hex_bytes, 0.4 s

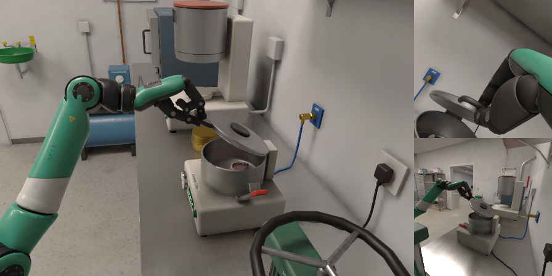R -9 312 682, 69 71 16, 69 -71 16, 0, tips 22 46 153, 25 64 154, 9 56 79. Camera 616, 2 48 88, 100 -3 0

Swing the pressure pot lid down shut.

8065B39277BF7FD7F5FFF800800800800800800800800800
